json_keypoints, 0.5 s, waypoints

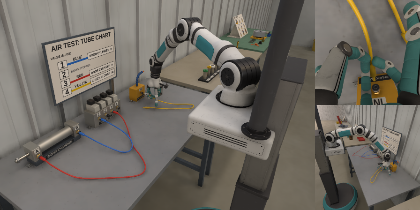R 636 -317 37, 3 6 -100, 90 44 5, 2, tips 0 -5 133, 89 -29 145, 10 11 134, -7 3 134, -97 -32 142. Base. Camera -104 882 771, 44 -75 -49, -85 -52 3
{"arm": {"points": [633.0, -324.2, 156.5, 626.1, -322.2, 36.2, 646.1, -312.4, 37.3], "thumb": [0.0, -4.6, 133.3], "index": [89.1, -28.6, 145.2], "middle": [10.3, 11.5, 133.9], "ring": [-7.0, 2.9, 134.1], "little": [-97.3, -31.6, 141.8]}, "base": [0.0, 0.0, 0.000]}

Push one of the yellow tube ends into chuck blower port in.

{"arm": {"points": [643.9, -324.2, 154.5, 638.8, -321.6, 34.2, 656.7, -312.8, 35.3], "thumb": [0.0, 5.6, 124.3], "index": [88.1, -28.6, 145.2], "middle": [1.8, 2.5, 125.0], "ring": [3.0, -4.1, 126.1], "little": [-99.4, -32.3, 140.3]}, "base": [-0.2, -0.4, 0.000]}
